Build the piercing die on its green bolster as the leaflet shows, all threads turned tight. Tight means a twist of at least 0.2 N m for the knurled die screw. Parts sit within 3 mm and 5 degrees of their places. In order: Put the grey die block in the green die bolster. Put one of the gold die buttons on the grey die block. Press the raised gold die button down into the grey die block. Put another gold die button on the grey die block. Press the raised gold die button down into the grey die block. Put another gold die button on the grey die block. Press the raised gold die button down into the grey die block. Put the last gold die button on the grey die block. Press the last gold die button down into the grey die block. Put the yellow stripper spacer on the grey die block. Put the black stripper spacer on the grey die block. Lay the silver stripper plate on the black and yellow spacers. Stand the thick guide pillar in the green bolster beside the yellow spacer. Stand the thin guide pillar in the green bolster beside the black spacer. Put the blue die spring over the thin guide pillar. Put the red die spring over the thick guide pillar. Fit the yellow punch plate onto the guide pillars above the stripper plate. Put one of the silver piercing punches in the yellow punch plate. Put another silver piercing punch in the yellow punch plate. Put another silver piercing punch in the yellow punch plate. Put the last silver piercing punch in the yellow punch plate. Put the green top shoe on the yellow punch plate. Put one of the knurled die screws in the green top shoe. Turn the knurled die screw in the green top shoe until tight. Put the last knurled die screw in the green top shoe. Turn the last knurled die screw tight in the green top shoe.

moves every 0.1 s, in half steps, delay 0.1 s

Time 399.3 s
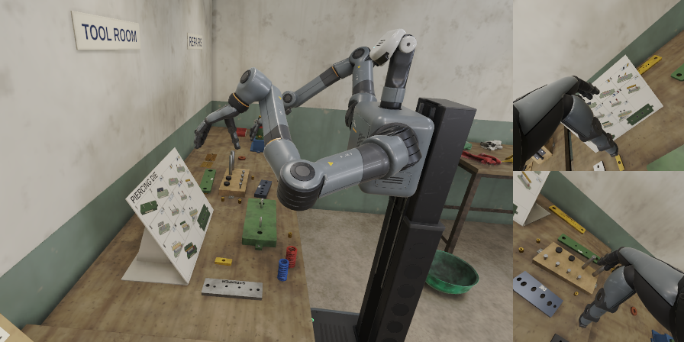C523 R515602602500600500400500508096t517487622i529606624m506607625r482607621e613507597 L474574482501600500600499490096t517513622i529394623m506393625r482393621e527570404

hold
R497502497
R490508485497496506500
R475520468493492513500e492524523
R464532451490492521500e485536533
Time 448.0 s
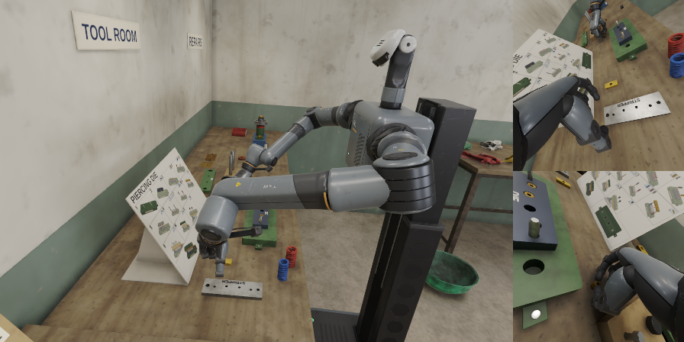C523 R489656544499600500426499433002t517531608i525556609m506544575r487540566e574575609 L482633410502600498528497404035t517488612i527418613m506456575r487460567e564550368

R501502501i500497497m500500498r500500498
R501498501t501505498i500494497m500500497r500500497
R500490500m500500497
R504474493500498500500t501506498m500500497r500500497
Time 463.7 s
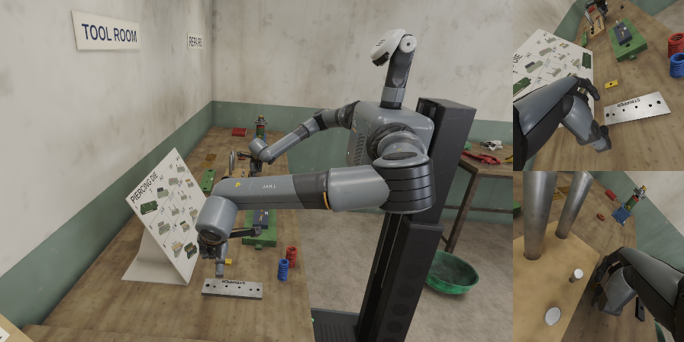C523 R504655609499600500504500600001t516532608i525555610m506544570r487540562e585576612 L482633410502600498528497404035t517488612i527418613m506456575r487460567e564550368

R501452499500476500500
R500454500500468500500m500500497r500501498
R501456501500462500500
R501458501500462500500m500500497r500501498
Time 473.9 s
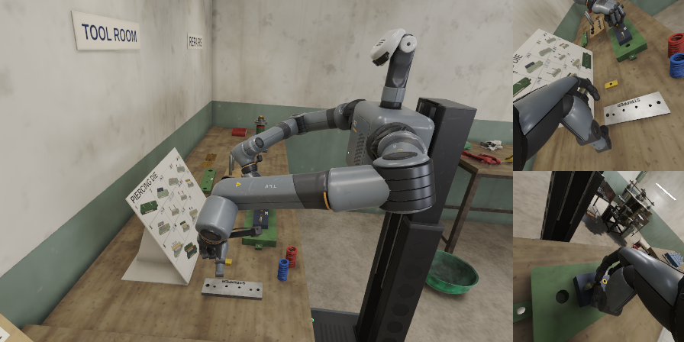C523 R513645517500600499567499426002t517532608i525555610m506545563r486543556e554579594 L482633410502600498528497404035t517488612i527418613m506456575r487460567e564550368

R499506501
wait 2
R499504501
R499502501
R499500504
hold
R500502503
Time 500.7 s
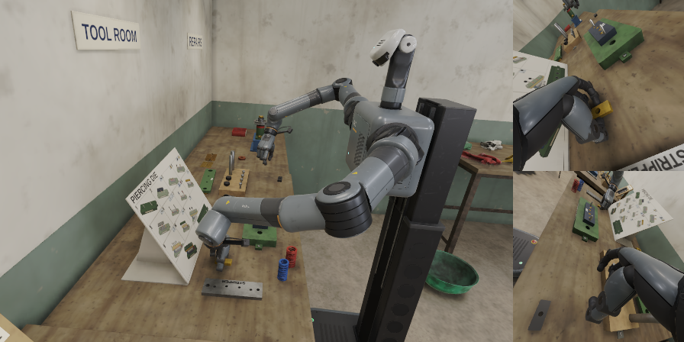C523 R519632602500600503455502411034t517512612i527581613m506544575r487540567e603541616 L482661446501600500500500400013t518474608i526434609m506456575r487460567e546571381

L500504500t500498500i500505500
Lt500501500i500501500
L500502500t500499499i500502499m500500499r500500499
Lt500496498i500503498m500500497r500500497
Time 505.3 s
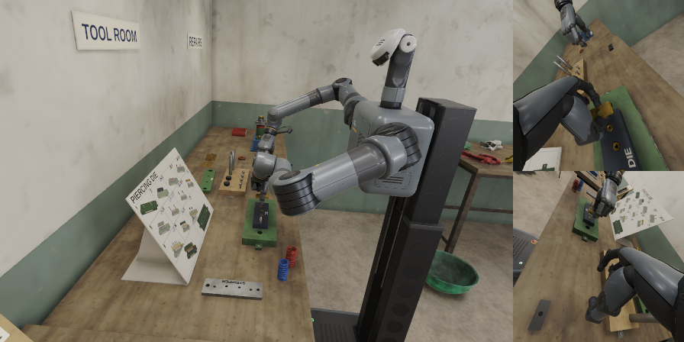C523 R519632602500600503455502411034t517512612i527581613m506544575r487540567e603541616 L514641524502600503512503401008t517471607i525438609m506456564r487458557e527578410

L501506499
L501506499
L500508500
L500510500
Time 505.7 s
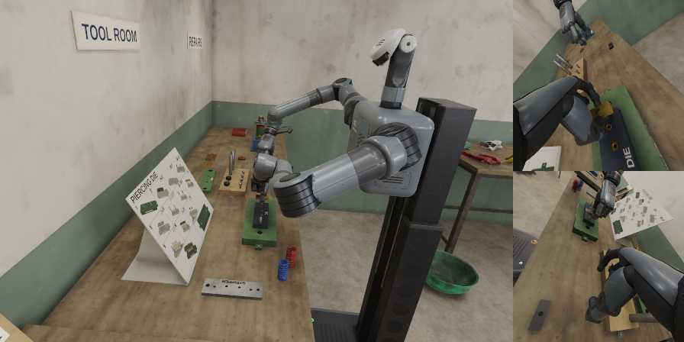C523 R519632603500600503455502411034t517512612i527581613m506544575r487540567e603541616 L513643524501600503513503401008t517471607i525438609m506456564r487458557e528580410

L500510500
L500510500
L500510500
L500510500
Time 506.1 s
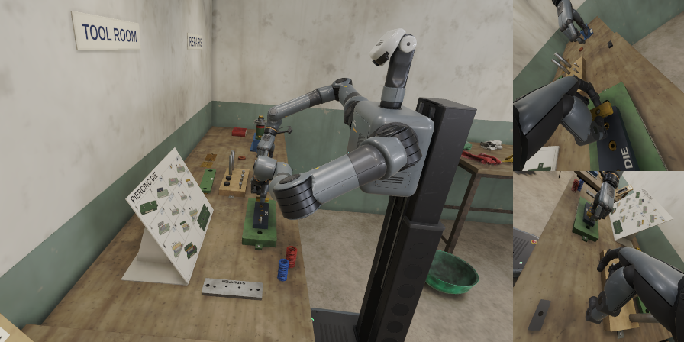C523 R519632603500600503455502411034t517512612i527581613m506544575r487540567e603541616 L514645524501600503513503401008t517471607i525438609m506456564r487458557e528581411

L500512500
L501512499
L501512499
L500510500
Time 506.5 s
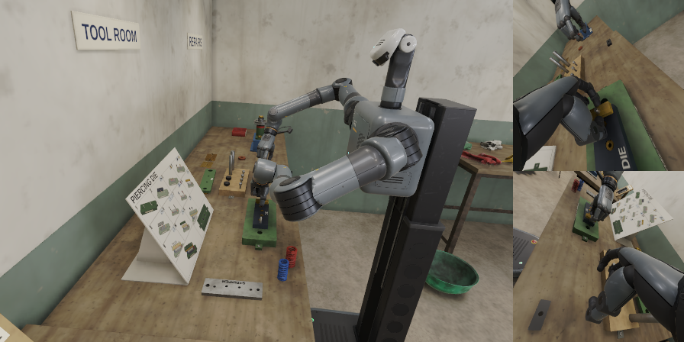C523 R519632603500600503455502411034t517512612i527581613m506544575r487540567e603541616 L514648524501600503513503401008t517471607i525438609m506456564r487458557e529582411

L500508500
L500506500
L500506500
L500506500
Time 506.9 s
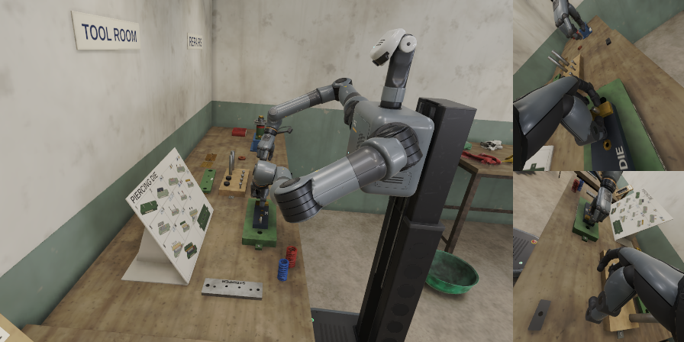C523 R519632602500600503455502411034t517512612i527581613m506544575r487540567e603541616 L514649524501600503513503401008t517471607i525438609m506456564r487458557e529583411

L500500500
hold
hold
hold
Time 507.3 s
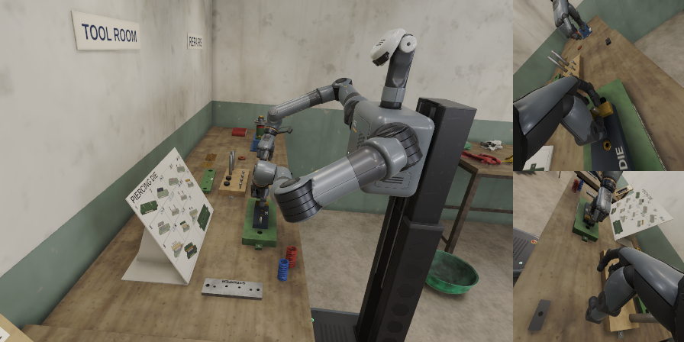C523 R519632603500600503455502411034t517512612i527581613m506544575r487540567e603541616 L514649524501600503513503401008t517471607i525438609m506456564r487458557e529583411

hold
hold
R501500501500494500500t500501498i500498498 Lt501497499m500499500r500499500
R504502501500488500500t500507496i499492496 L500498500t500499500i500502499
R509508503500478500500t500505499i500499500 L500488500t500501500i500499500m500501500r500501500
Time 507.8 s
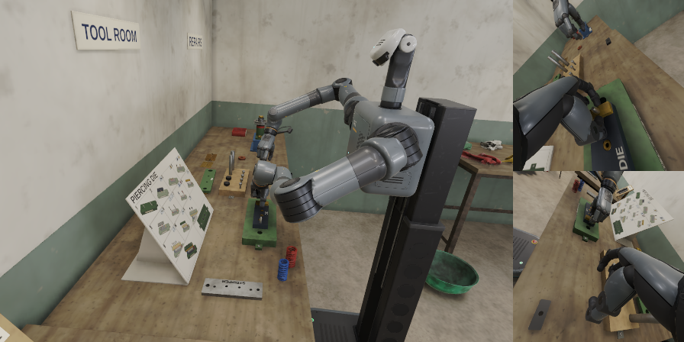C523 R519632603500600503457502410034t517512611i527581612m506544575r487540567e603541616 L514649524501600503513503401008t517471607i525438609m506456564r486458556e529583411

R511512505500470500500t500503500i500497500m500500499r500500499 L499474499m500501500r500501500
R514514505500466500500t500499499i500500499m500500501r500500501 L497454492t500502500i500498500
R516514507500464500500t500501498i500497498m500500501r500500501 L495444479500496500500t500503500i500498500
R516516507500462500500i500498498m500500501r500500501 L485452452500488500500t500506501i501494500m500500503r500501503
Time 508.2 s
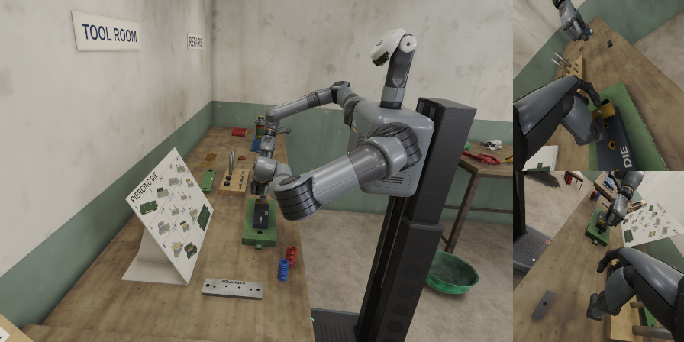C523 R521634604500600503472502404027t517517610i527577611m506544574r487540566e601545617 L513645524501600503513503401009t517472607i525437609m506456564r487458557e528580410

R514514505500462500500t500503499i499495499 L476470424499480499500t500504500m500500506r500501505
R514514505500462500500t500501499i500498499m500500499 L470484404499476499500m500501507r500502506
R516514504499462499500t501505499i500495499m500500498r500500498 L467492396499476499500i500498500m500500506r500501506
R516516507499462499500t500501500i500498500m500500499r500500499 L466496394499474499500m500500505r500500505
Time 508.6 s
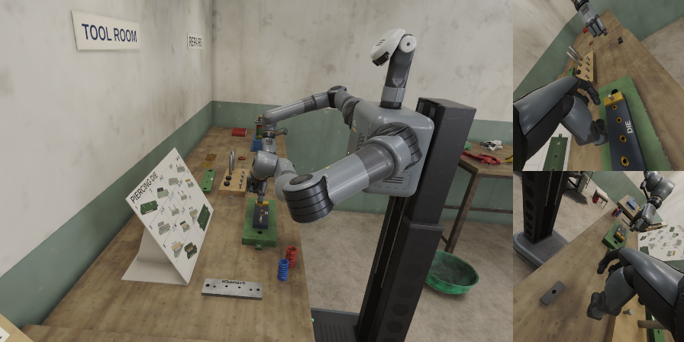C523 R524637605499600502500502400024t517518608i526573609m506544575r487540567e598550617 L510637512500600503524503403017t517477608i526432609m506456568r487459560e533575396

R514516508500462500500t500501500 L466496394499474499500m500499504e551464430
R516516507500462500500t500504500i500495499m500500498r500500499 L466496394497474500500r500500502e551460438
R516516507501462499500t500499500i500499500m500500501r500500501 L466494394499474501500r500500501e556460443
R514516505501462499500t500501500i500501500 L466496394500474500500e556456448
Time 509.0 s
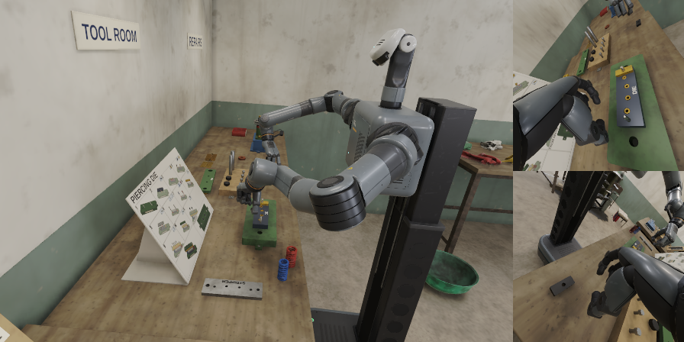C523 R528641607498600501532501405019t517521607i526570609m506544574r487540566e595556617 L501635486500600502544502410018t517477607i526430609m506456574r487460566e545568381

R514516505500462500500i500503501 L466496394499474499500
R516516507500464500500 L466494394499474499500
R516514507500464500500 L466494394499474499500
R516514507501462499500 L466496394497474500500
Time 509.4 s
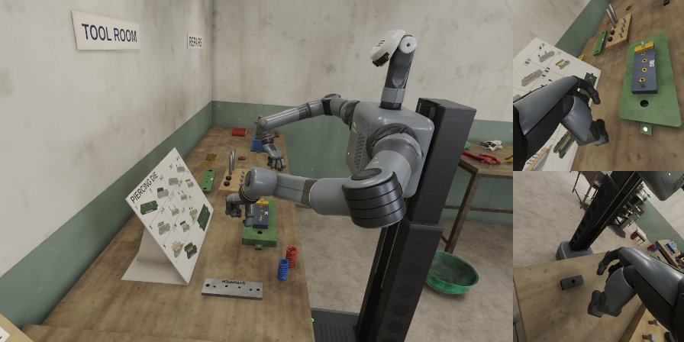C523 R531644608498600501557501418019t518522607i526570609m506544575r487540567e593560617 L494634463500600502561502421018t517477607i526430609m506456575r487460566e557559371

R514516505501462499500e486506497 L464494393497474500500
R514516505500462500500e493504499 L464496393499472499500
R516516507500462500500e493506499 L466496397499474499500
R516516507501462499500 L473496416499480499500
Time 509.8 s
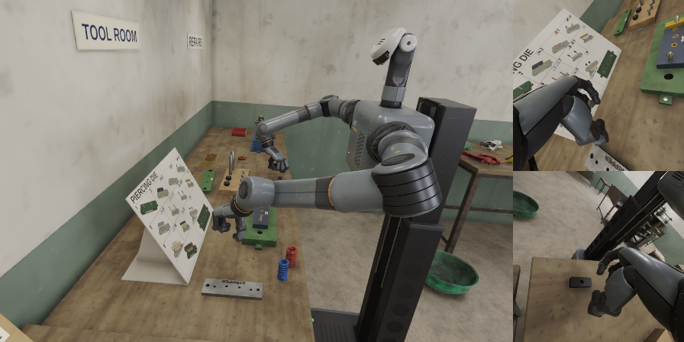C523 R534647610498600500578502437019t518522607i526570609m506544575r487540567e591561616 L487633440500600501575501434018t517477607i526430609m506456575r487460566e566550367

R514514508500462500500 L479494435500484500500
R516518507500464500500 L490500465500490500500
R514518505501468499500
R509518503501476499500
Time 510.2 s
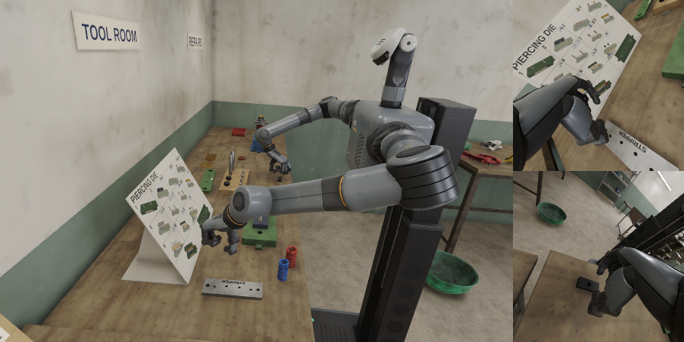C523 R538651611499600500592501461019t518522607i526570609m506544575r487540567e591563616 L482633426501600501583500444018t517477607i526430609m506456575r487460566e570546366

R506518503500486500500
R503510500500494500500
hold
hold
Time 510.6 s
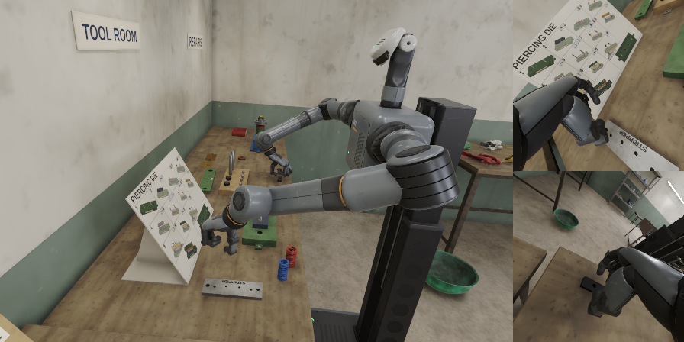C523 R539655612499600500596501473019t518522607i526570609m506544575r487540567e591564616 L482633426501600501583500444018t517477607i526430609m506456575r487460566e570546366

R500500500
hold
R500504500
R500508500
R500516500
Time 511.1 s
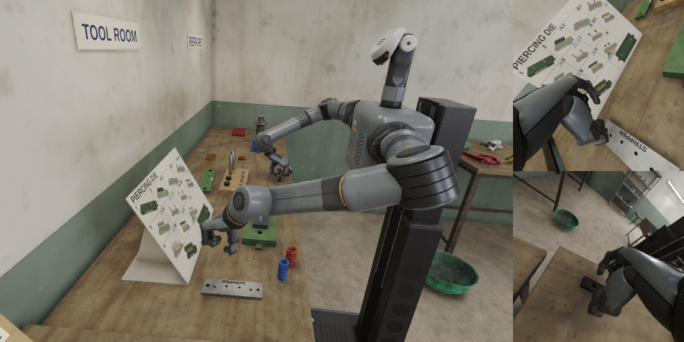C523 R539655612499600500596501473019t518522607i526570609m506544575r487540567e591565616 L482633426501600501583500444018t517477607i526430609m506456575r487460566e570546366

R500522500
R500520500
R500516500
R501508499
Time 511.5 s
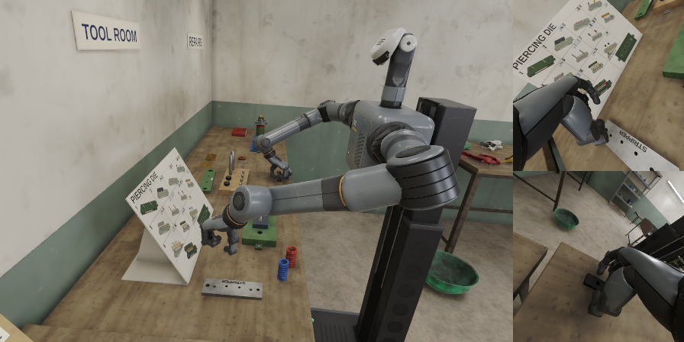C523 R539659612499600500596501473019t518522607i526570609m506544575r487540567e590567616 L482633426501600501583500444018t517477607i526430609m506456575r487460566e570546366

R501502499
hold
hold
Rt500505500i500495500
hold
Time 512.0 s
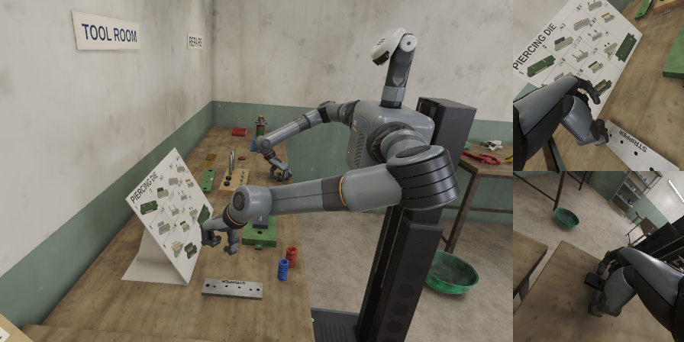C523 R539660612499600500596501473019t518522607i526570609m506544575r487540567e590568615 L482633426501600501583500444018t517477607i526430609m506456575r487460566e570546366

Ri500495500
Ri500495500
Rt500501500i500495500
Rt500502500i500495500
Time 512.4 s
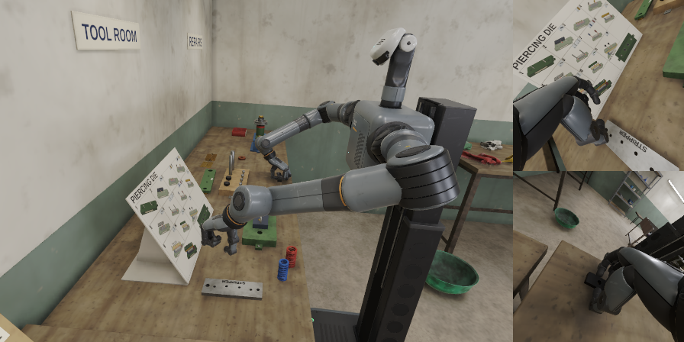C523 R539660612499600500596501473010t518527607i525564609m506544575r487540567e590568615 L482633426501600501583500444018t517477607i526430609m506456575r487460566e570546366

Rt500498500i500499500
R500502500t500501499i500498499m500500499r500500499
Rt500504498i500497497m500500497r500500497
Rt501506498i500495497
Rm500500497r500500497
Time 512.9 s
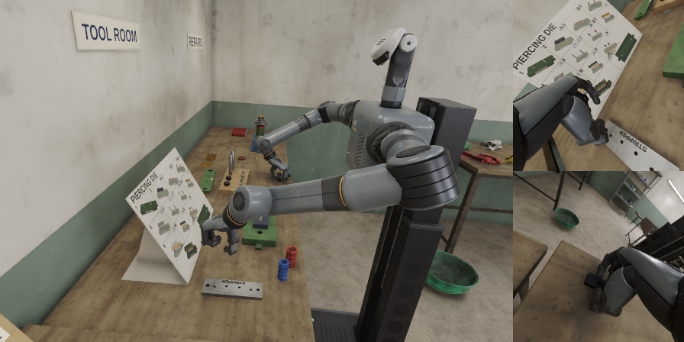C523 R539660612499600500596501473009t517527607i525562608m506544574r487540566e590568615 L482633426501600501583500444018t517477607i526430609m506456575r487460566e570546366

Rt501505499i500494498m500500497r500500497
R500502500m500500497r500500497
Rm500500497r500500497
Rm500500497r500500497
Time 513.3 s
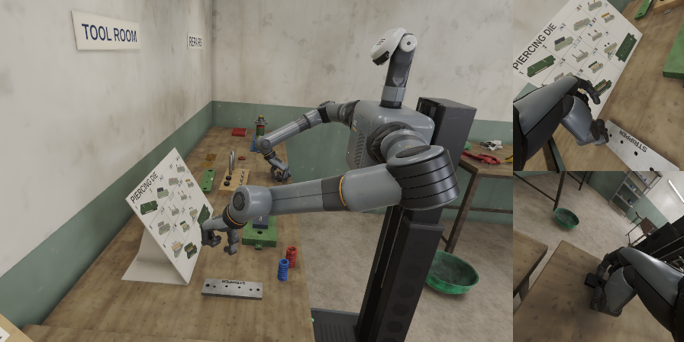C523 R539660612499600500596501473008t517528607i525562608m506544570r487540562e590568615 L482633426501600501583500444018t517477607i526430609m506456575r487460566e570546366

hold
Rm500500497r500501497
hold
Rm500500497
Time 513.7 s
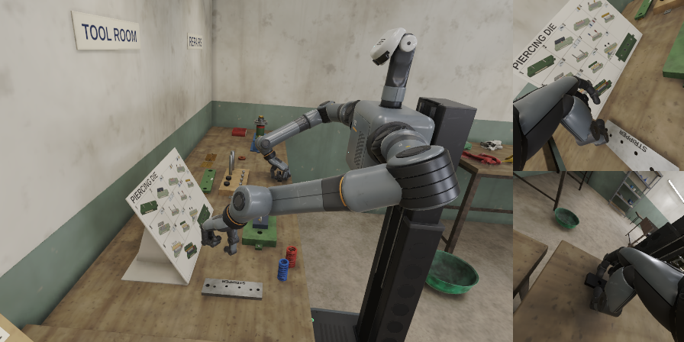C523 R539660612499600501596501473008t517529607i525562608m506544567r487540559e590568615 L482633426501600501583500444018t517477607i526430609m506456575r487460566e570546366

Rm500501498r500501499
hold
R500498500
R500490500
R497474492499502501500
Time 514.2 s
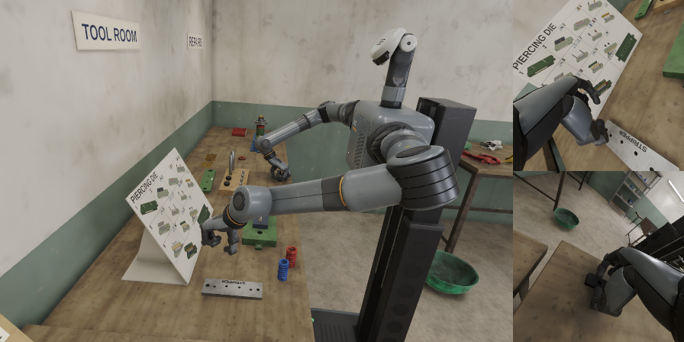C523 R539660612499600500596501473008t517529607i525562609m506545564r487542557e590568615 L482633426501600501583500444018t517477607i526430609m506456575r487460566e570546366

R495460476499508501500
R489454454500516500500
R483456428500526500500
R477460411500530500500
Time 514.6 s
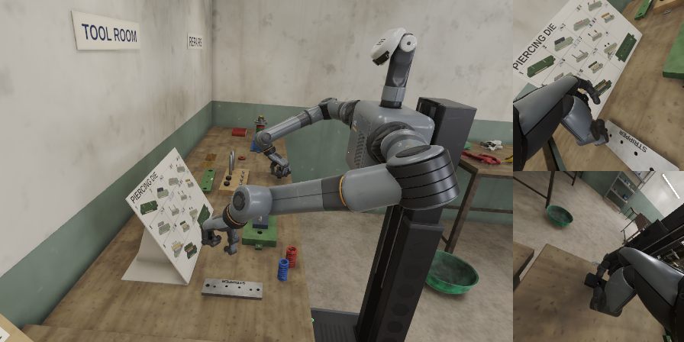C523 R537651604499600500594501465008t517529607i525562609m506545564r487542557e591564616 L482633426501600501583500444018t517477607i526430609m506456575r487460566e570546366

R476464404499534499500
R476466399499534499500
R477466400499534499500
R477464400499536501500
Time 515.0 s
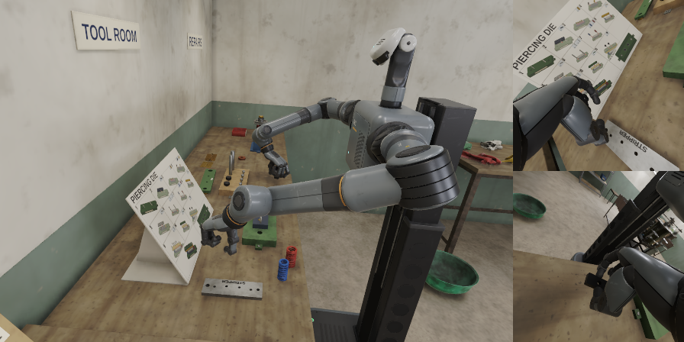C523 R533644584499600501582501443008t517529607i525562609m506545564r487542557e589563616 L482633426501600501583500444018t517477607i526430609m506456575r487460566e570546366

R476464401499536501500
R476464401499534499500e483500497
R476466401499534499500
R476472401499534501500
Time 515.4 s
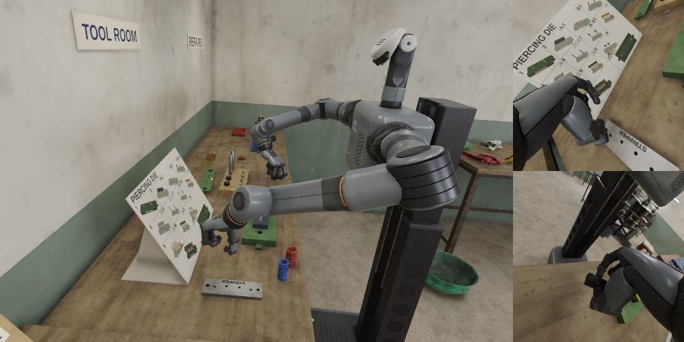C523 R528636562499600501565501424008t517529607i525562609m506545564r487542557e586564615 L482633426501600501583500444018t517477607i526430609m506456575r487460566e570547366

R476480399499536501500
R476490399499536501500
R476500396499534501500
R476508396499534501500
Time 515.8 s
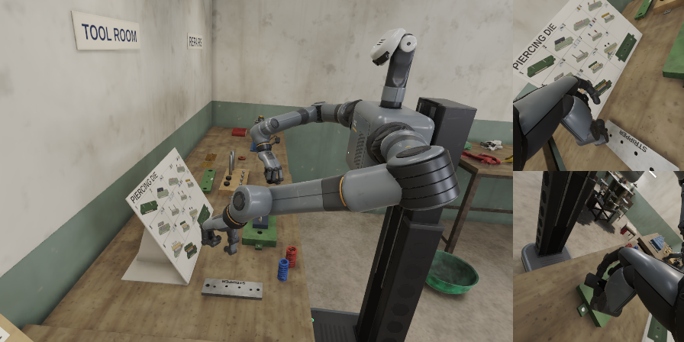C523 R523632541499600501543501410008t517529607i525562609m506545564r487542557e580568613 L482633426501600501583500444018t517477607i526430609m506456575r487460566e570547366

R473510396499536501500e457532475
R473512396499536501500
R474510394499534501500
R476510396499534501500
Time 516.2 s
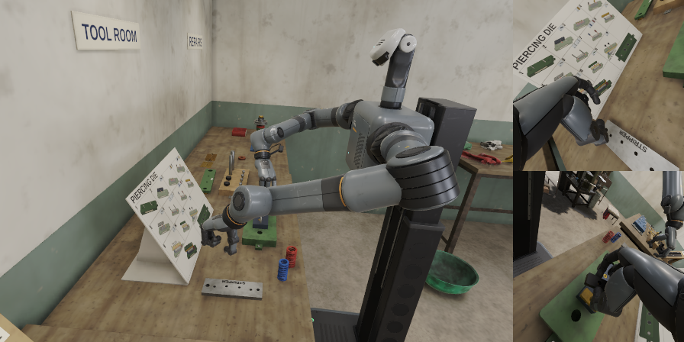C523 R518634518500600500518500402008t517529607i525562609m506545564r487542557e571576607 L482633426501600501583500444018t517477607i526430609m506456575r487460566e570547366

R476512396500534503500
R474514400500534503500
R476514407500532503500
R482516427499524501500
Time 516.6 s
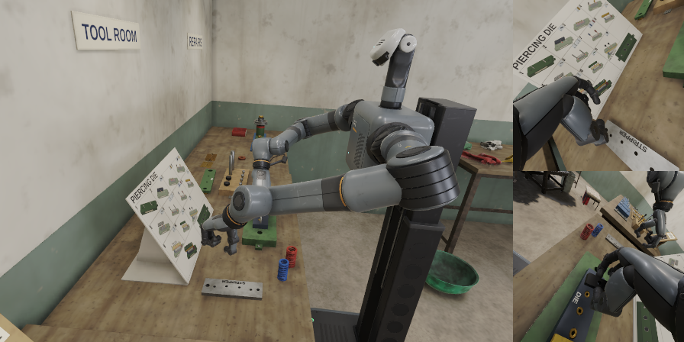C523 R513637496500600500494500400008t517529607i525562609m506545564r487542557e561585597 L482633426501600501583500444018t517477607i526430609m506456575r487460566e570547366

R489518454499516501500
R494516477500508503500
hold
hold
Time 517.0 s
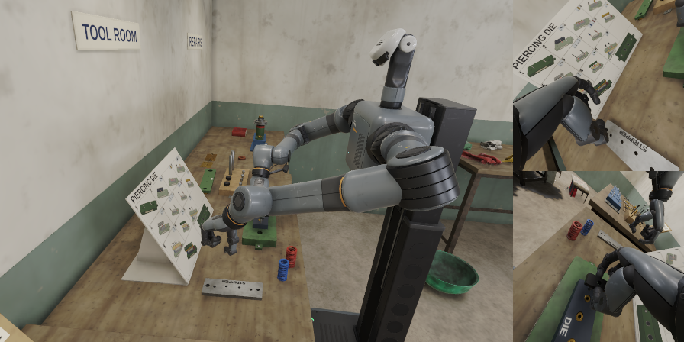C523 R511640487499600500484500401008t517529607i525562609m506545564r487542557e557591590 L482633426501600501583500444018t517477607i526430609m506456575r487460566e570547366

hold
hold
R500500500500504500500
R499502501497506500500
R499502501497508500500
